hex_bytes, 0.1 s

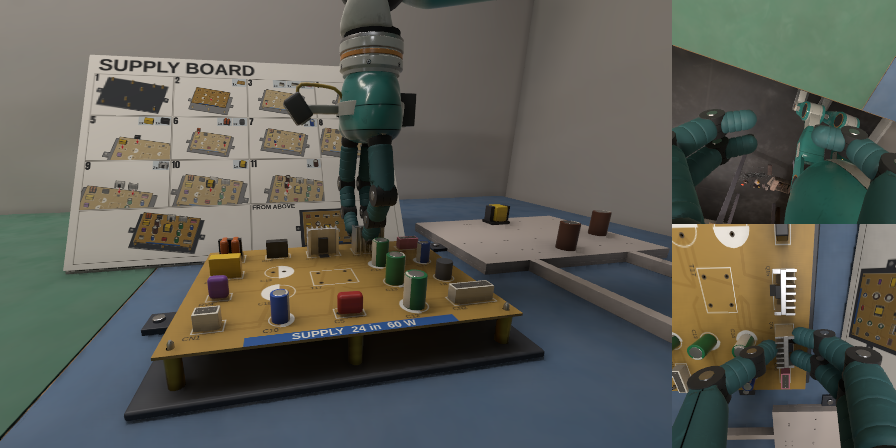R 33 87 319, 0 100 0, -23 0 97, 11, tips 0 -14 146, 12 15 147, -12 13 147. L -355 -53 17, -1 100 0, 89 1 46, 43, tips 0 31 130, 12 -29 130, -12 -29 131. Base. Head -11 15. Camera 149, 0 26 97, 100 0 0

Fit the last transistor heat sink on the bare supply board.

800800800800800800E3F8007E280380081E80280081C802800800800800800800A89800800800800800800800800800800800800800800
